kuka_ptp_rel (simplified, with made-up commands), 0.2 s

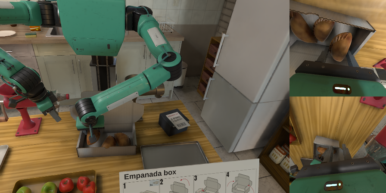R joints 102 35 -124 107 111 -53 -65, 513 -122 164, -17 25 -95, -84 -54 0, 30. L joints 77 18 -104 83 -79 79 69, 515 28 74, -38 -3 -92, 9 -100 -1, 58. Torso joints 761. Base. Camera 1142 189 717, -82 8 -57, 6 100 7

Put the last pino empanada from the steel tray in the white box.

R: PTP_REL {A1 0.02, A2 -0.01, A3 -0.01, A4 0.04, A5 -0.03, A6 0.02, A7 0.05}
L: PTP_REL {A1 -1.64, A2 -0.56, A3 -0.70, A4 -1.64, A5 -1.02, A6 -1.22, A7 -0.96}
L: GRIP(57.1)
